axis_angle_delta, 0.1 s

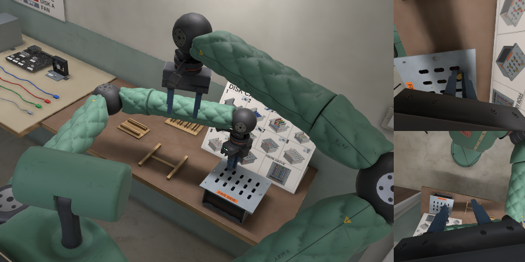R 430 -4 483, 0 0 -100, -47 88 0, 54. L 741 -56 97, 0 0 -100, 96 -29 0, 13. Base. Camera -243 -410 1034, 70 37 -61, 55 -82 13

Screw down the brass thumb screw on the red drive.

right position: 0.0 0.0 -0.1; rotation: 0.88 0.41 0.23 0.1
left position: 0.0 0.0 0.0; rotation: 0.00 0.00 -1.00 27.5; gripper: 0.0
